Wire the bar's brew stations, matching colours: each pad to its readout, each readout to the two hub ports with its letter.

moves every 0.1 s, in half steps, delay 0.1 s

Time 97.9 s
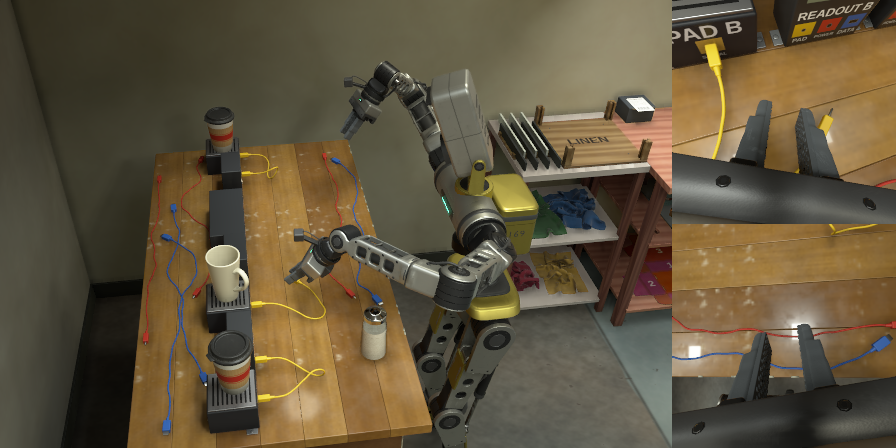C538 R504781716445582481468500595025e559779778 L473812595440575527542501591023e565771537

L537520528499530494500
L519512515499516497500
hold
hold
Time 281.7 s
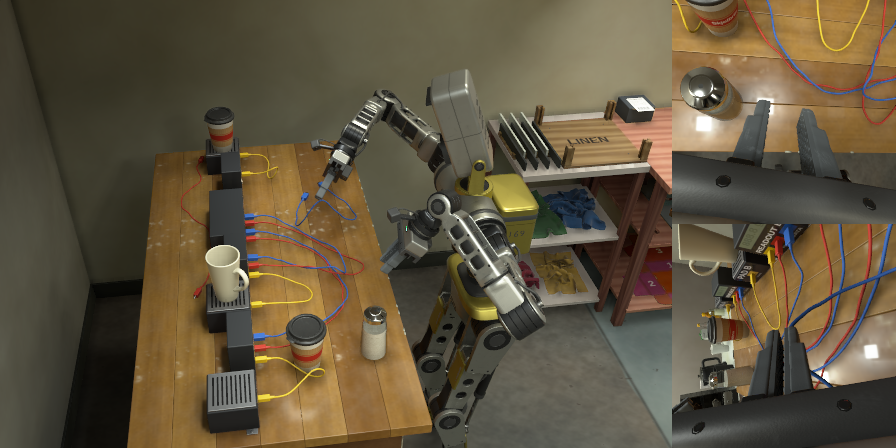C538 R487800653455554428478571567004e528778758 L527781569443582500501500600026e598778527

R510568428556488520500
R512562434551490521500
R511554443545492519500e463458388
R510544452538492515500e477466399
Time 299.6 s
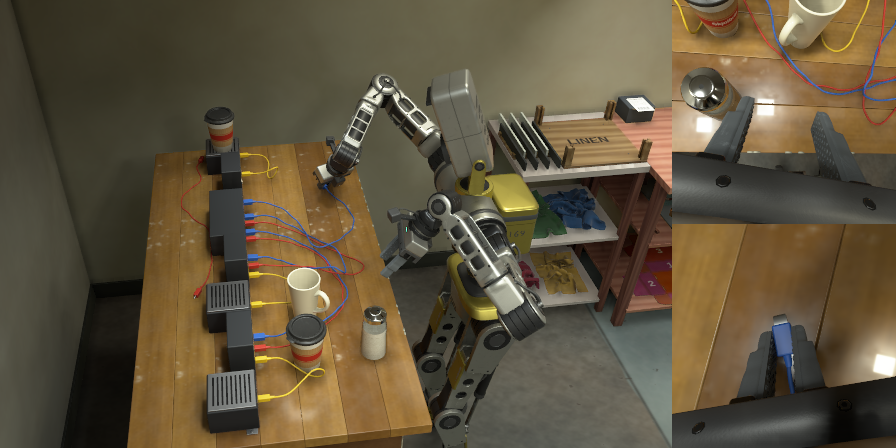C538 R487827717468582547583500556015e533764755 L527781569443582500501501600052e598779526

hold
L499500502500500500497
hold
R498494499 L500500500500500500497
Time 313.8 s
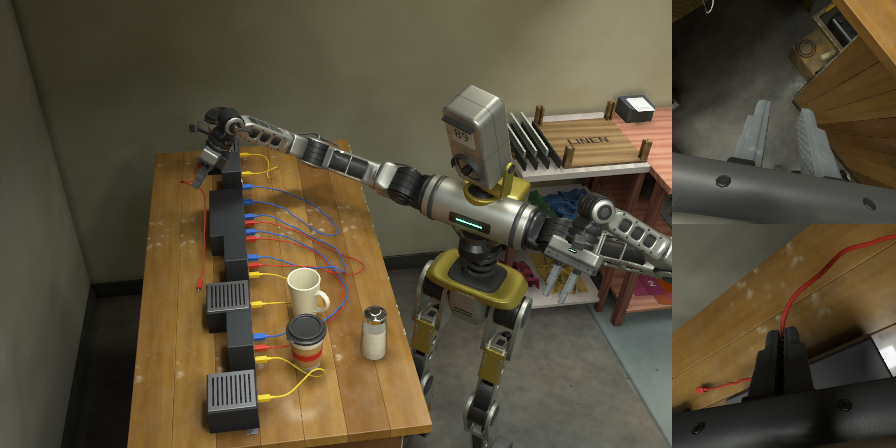C538 R398787671442577472518545587004e481790707 L619781542463582457425500566025e698779569

R497390508448532514500
R497390505449532517500
R498388506448532521500
R498388506449532524500
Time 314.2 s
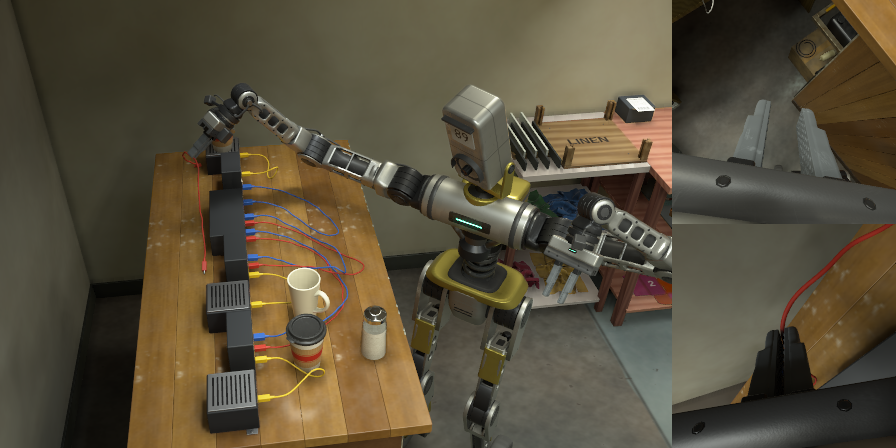C538 R398762672425554462527578556004e482789708 L619781542463582457425500566025e698779569

R498390506452532526500
R500390504454532530500
R500388504455532533500
R500388504461530532500
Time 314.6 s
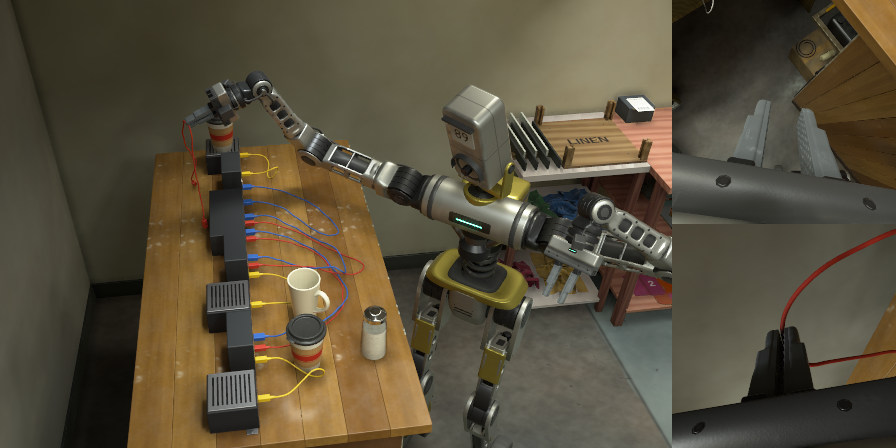C538 R398741674409526467518595524004e482788708 L619781542463582457425500566025e698779569

R501388503467526529500
R502386501473520523500
R503386499481514519500
R513394491491508511500
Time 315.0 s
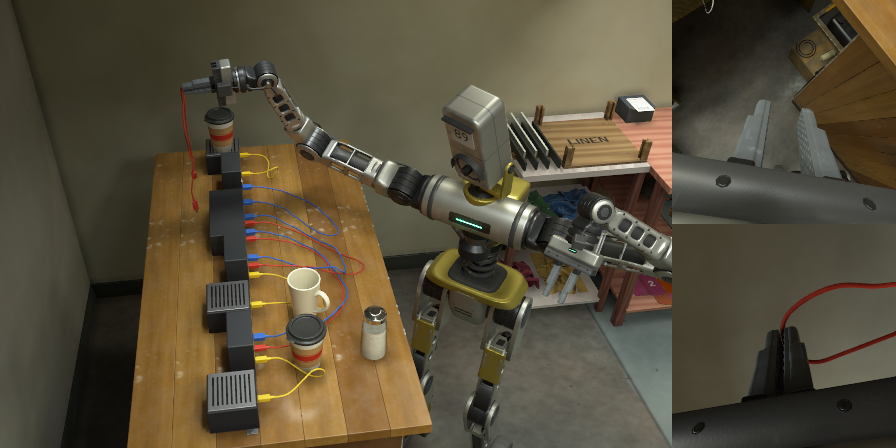C538 R398716674402503479502600502004e481778702 L619781542463582457425500566025e698779569

R526406481497500505500
R545424467499490502500
R558446454499482502500
R572468444499470502500
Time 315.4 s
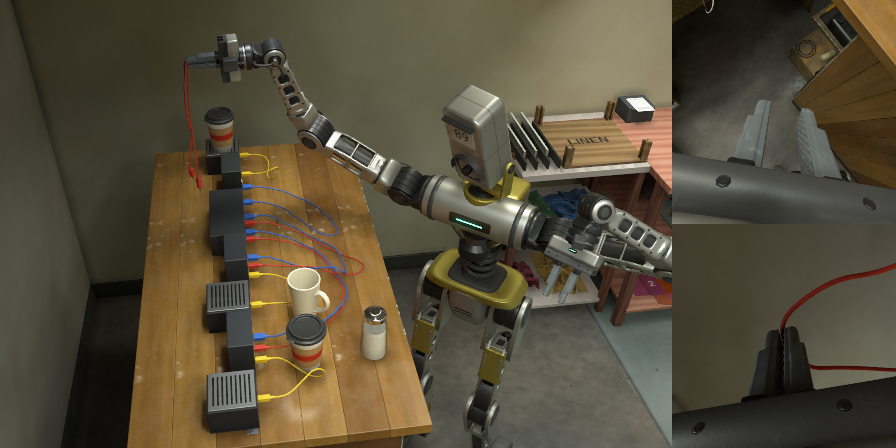C538 R407699667404500473500600500004e484765695 L619781542463582457425500566025e698779569

R582486436500460500500
R581496433500450500500
R578500434500440500500
R570502438501436498500
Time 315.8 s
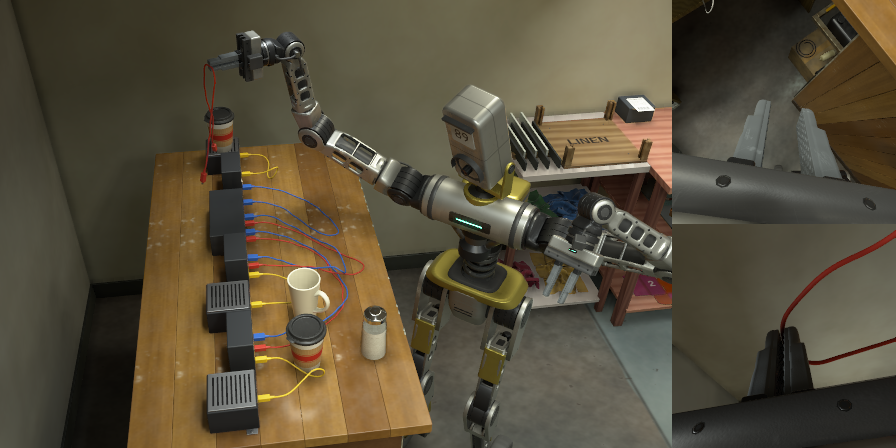C538 R425696653420500440500600500004e484766696 L619781542463582457425500566025e698779569

R564502444501434498500
R558502450500432500500
R554506454500432500500
R547520456500434500500
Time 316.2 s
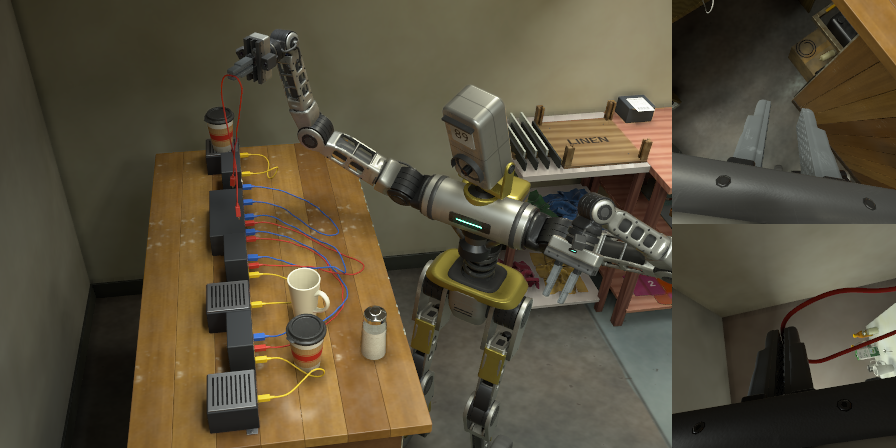C538 R438697641459501409500600501004e483765694 L619781542463582457425500566025e698779569

R545534460500436500500
R540552464500440500500
R537566469500444500500
R528568478498454499500
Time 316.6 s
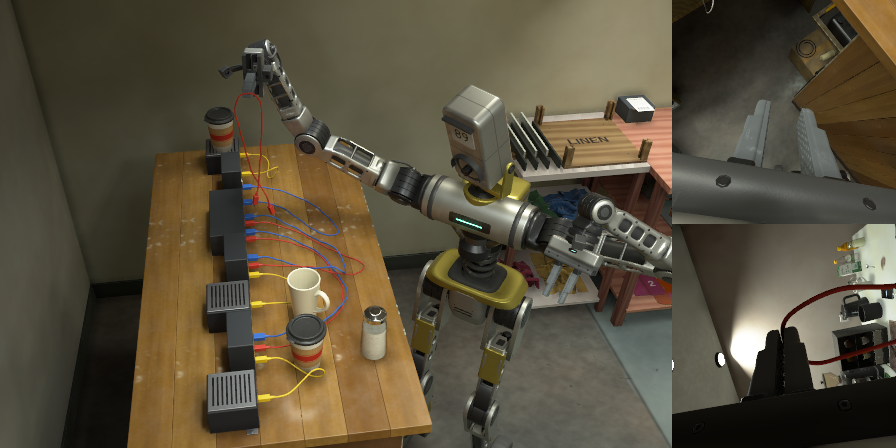C538 R447708633503501400500600501004e480771691 L619781542463582457425500566025e698779569

R522562484498464499500
R516546489500476500500
R512528493502486501500
R507512497
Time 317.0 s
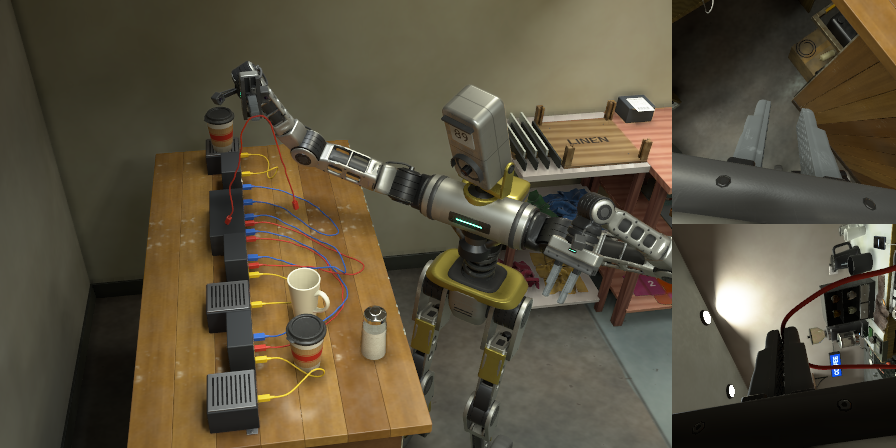C538 R451718630523500403500600500004e478778692 L619781542463582457425500566025e698779569

R502504501501498498500
hold
R498500499
hold
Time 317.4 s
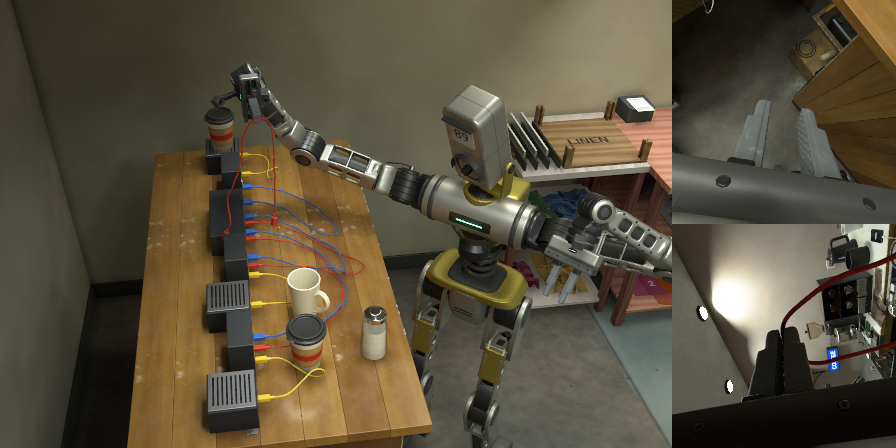C538 R451719631524500403500600500004e478778692 L619781542463582457425500566025e698779569

B500500495
B500500486
B500500475
R500500504 L497500501 B500500465
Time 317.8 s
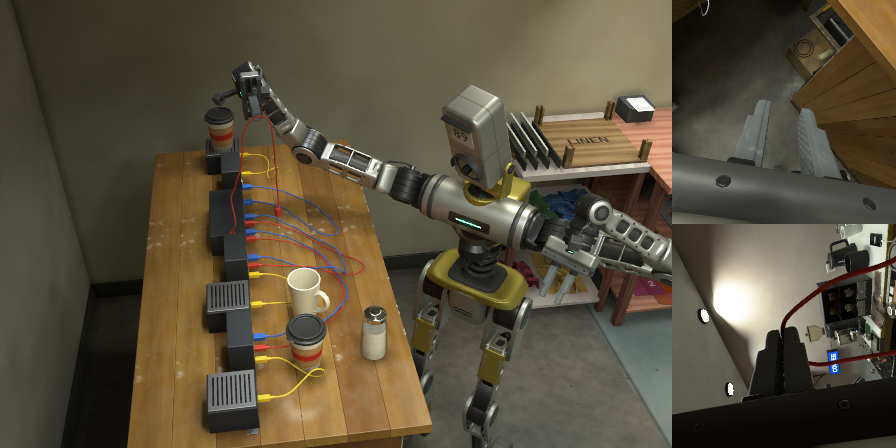C538 R450719636520500402500600500004e479778697 L615781541461582458427500569025e694779566

B500500456
B500500447
B500500439
R499500502 B500500433
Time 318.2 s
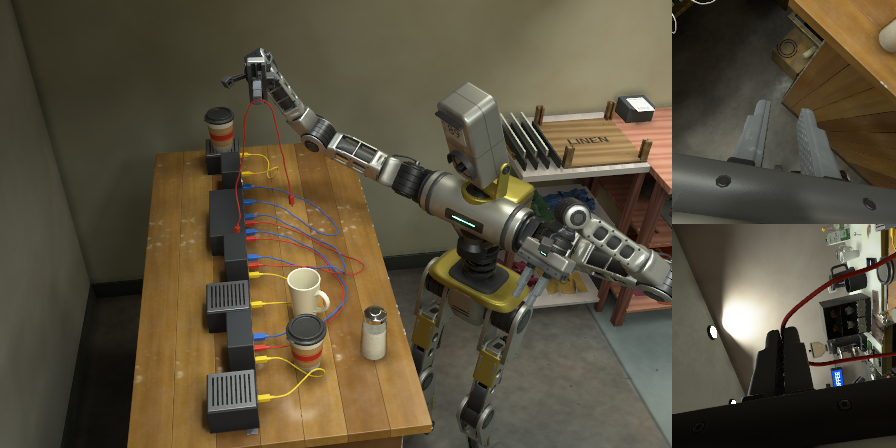C538 R449719661504500400500600500004e488778716 L596781541455582465439500579025e679778552

B500500429
B500500425
R502500501 B500500423
L499500502 B500500422
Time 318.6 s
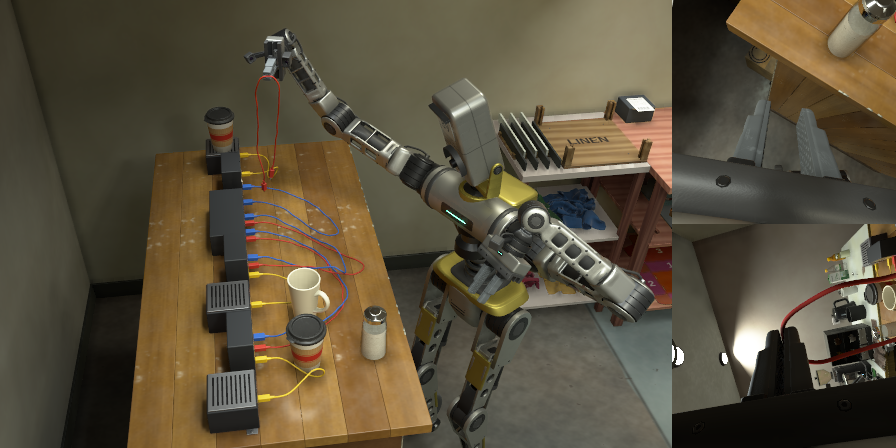C538 R456719700478500402501600500004e504778740 L567781546447582478461500592025e653778537

B500500423
L500500500 B500500425
B500500429
B500500434
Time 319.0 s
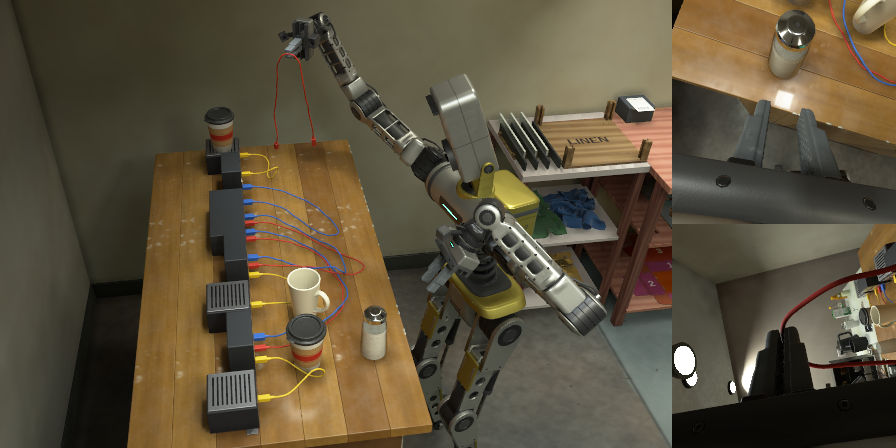C538 R468719729459500409501600500004e526778760 L545781556444582489481500598025e624778529

B500500441
B500500449
R499498497 L501500498 B500500457
B500500466
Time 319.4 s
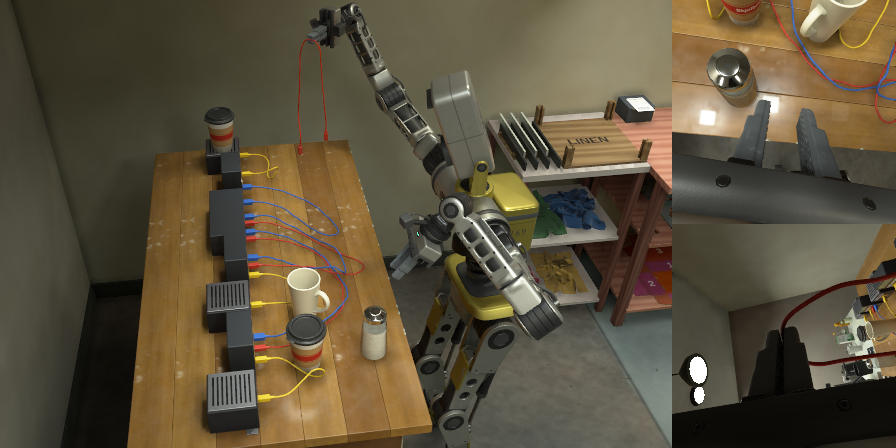C538 R481719750445500417501600500004e544778771 L530781566443582498497500600025e603778527

R498500499 B500500477
R498500499 B500500488
R498500496 L501500498
hold
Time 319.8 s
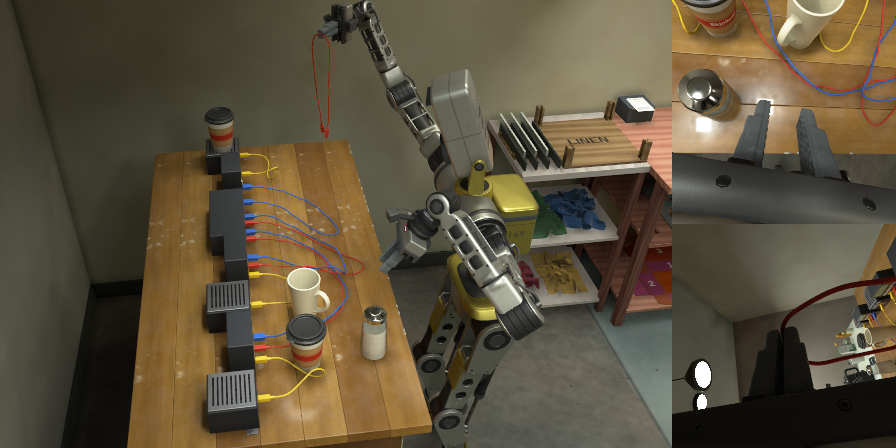C538 R485719754441500419501600500004e550778774 L526781569443582501502500600025e598778527

hold
hold
hold
R498508492
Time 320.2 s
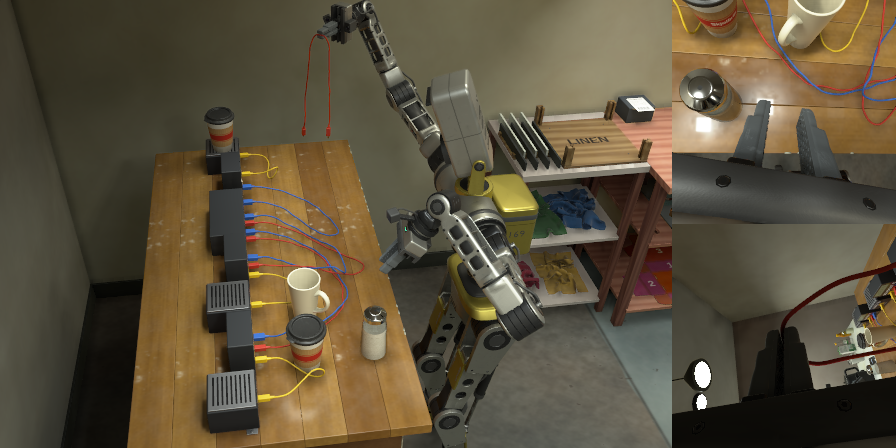C538 R485719754441500419501600500004e549778774 L526781569443582501502500600025e598779527

R499516480
R497532465
R496546450
R495560433
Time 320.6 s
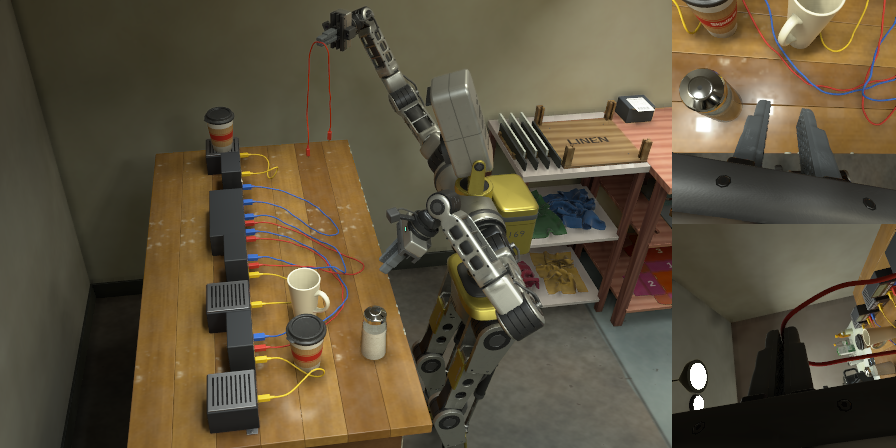C538 R484725747441500419501600500004e554785777 L526781569443582501502500600025e598779527

R494572420
R493578415
R492580412
R492582412
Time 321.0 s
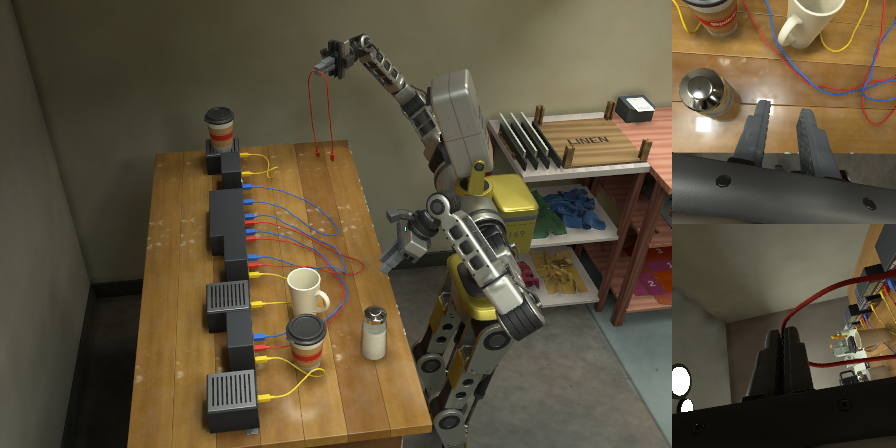C538 R483742729441500419501600500004e565793781 L526781569443582501502500600025e598779527

R493582415
R491582418
R491584418502500501500
R491584418504500500500
